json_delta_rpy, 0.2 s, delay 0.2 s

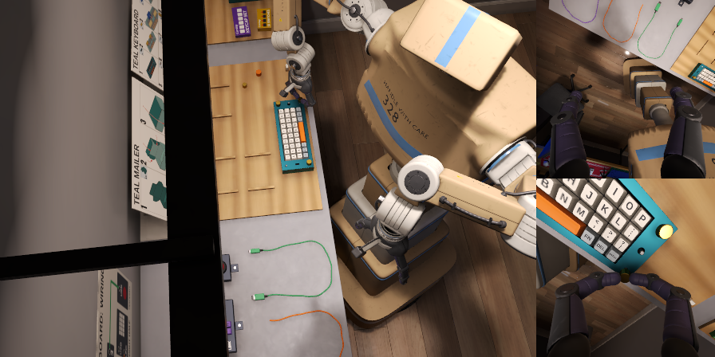R 111 -420 51, -1 0 -100, 16 -99 0, 10, tips 0 -14 129, 0 12 130. L 353 207 472, 0 0 -100, 0 -100 0, 126, tips 0 75 146, 0 -74 147. Base. Camera 721 395 1633, -21 -37 -91, -83 56 -3

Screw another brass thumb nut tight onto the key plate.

{"right": {"position": {"x": -1.2, "y": 0.3, "z": 6.0}, "grip": 0.00}}
